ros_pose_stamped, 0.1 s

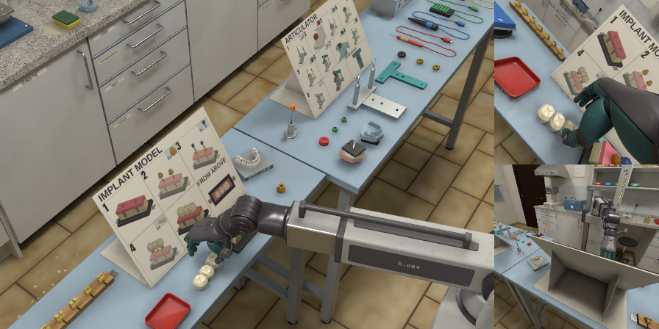R 709 190 966, 0 0 -100, 99 17 1, 56, tips 15 12 122, 21 83 123, 4 83 123, -13 83 119, -28 84 106. Base. Camera 118 890 2227, 38 -59 -71, -84 -54 -1
pose: {position: {x: 0.7089, y: 0.1900, z: 0.9656}, orientation: {x: 0.645, y: 0.764, z: 0.003, w: 0.001}}
gripper: {position: 0.0560}
thumb: {thumb_x: 0.0152, thumb_y: 0.0117, thumb_z: 0.1219}
index: {index_x: 0.0209, index_y: 0.0829, index_z: 0.1233}
middle: {middle_x: 0.0043, middle_y: 0.0826, middle_z: 0.1231}
ring: {ring_x: -0.0128, ring_y: 0.0834, ring_z: 0.1191}
little: {little_x: -0.0277, little_y: 0.0844, little_z: 0.1057}
base: {forward: 0.0000, left: 0.0000, turn_left: 0.000}

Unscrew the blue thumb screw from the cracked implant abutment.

pose: {position: {x: 0.7090, y: 0.1900, z: 0.9655}, orientation: {x: 0.645, y: 0.764, z: 0.003, w: 0.001}}
gripper: {position: 0.0634}
thumb: {thumb_x: 0.0152, thumb_y: 0.0067, thumb_z: 0.1229}
index: {index_x: 0.0219, index_y: 0.0889, index_z: 0.1223}
middle: {middle_x: 0.0043, middle_y: 0.0866, middle_z: 0.1231}
ring: {ring_x: -0.0128, ring_y: 0.0784, ring_z: 0.1191}
little: {little_x: -0.0277, little_y: 0.0834, little_z: 0.1057}
base: {forward: -0.0001, left: 0.0000, turn_left: 0.000}
